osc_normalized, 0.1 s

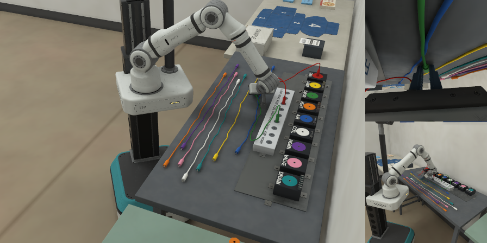R 224 508 17, -72 14 -68, -19 -98 0, 12. Base. Camera 1651 -252 994, -78 21 -59, 26 96 0

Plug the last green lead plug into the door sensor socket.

[0.018, -0.012, 0.047, 0.000, 0.000, 0.000, 1.00, 0.000, 0.000, 0.000]
